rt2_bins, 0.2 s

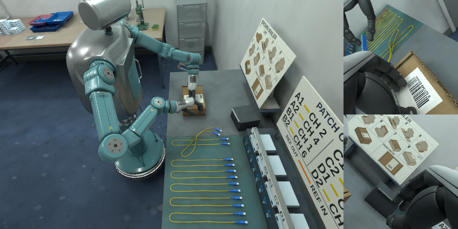R 481 -205 937, 56 12 -82, 80 18 57, 18, tips 15 30 124, 21 63 126, 4 63 126. L 465 -28 878, 1 0 -100, -1 100 0, 38, tips 13 -20 124, 21 -73 125, 4 -73 125. Base. Camera 416 -858 1621, -7 68 -73, 100 2 -7

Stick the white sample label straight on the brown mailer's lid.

0 129 126 128 128 129 128 207 128 128 128 128 128 128 128 128 128 118 128 128 128 128 128 153 128 128 128 128 128 128 128 128 128 128 128 128
